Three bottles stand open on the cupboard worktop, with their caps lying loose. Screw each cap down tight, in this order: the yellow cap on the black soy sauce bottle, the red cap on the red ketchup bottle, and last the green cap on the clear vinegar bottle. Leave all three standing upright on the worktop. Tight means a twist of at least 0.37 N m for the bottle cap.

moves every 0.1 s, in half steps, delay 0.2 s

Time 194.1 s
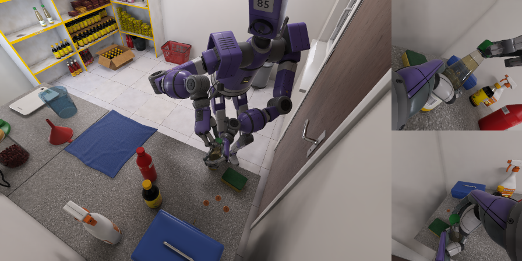C549 R520639359552583479461501408019t510531623i525565626m506565626r490543556e457632442 L511668354411514457457499590000t516462621i521445622m505458618r488450618e608660432

hold
Rt510521493i500487496m495487494 Lt500479492i500507498m500502499
Rt499500500i501500500m498500500 Lt499482494i500505499m500501500
Rt499499500i501501500m498501500 Lt499485495i500504499
R500502500499502502500t500499500i500502500m500502500 Lt498486496i500503499m500501500r500502499
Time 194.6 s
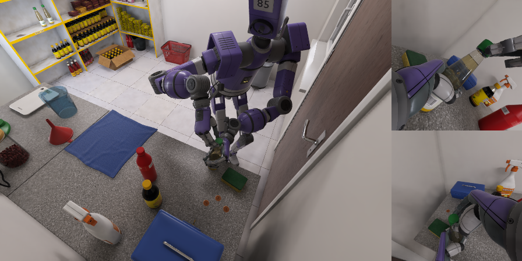C549 R520639359552582479461501408020t511531623i523565626m508564626r490543556e457632442 L512668354411513457456499590000t516462621i521445622m505457619r488450618e608661432

Rt501499500i500502500m500502500 Lt498487497m499500500
Rt501498500i500502500m500503500 Lt498488497i500504500r500502500
Rt504492500i500506499m500508499r500499504 Li500504500
Rt506491501i500505499m499508499r500497506 Lt499487496i500505499m500498501
Rt505494501i500503500m499503500r500497507 Lm500497502
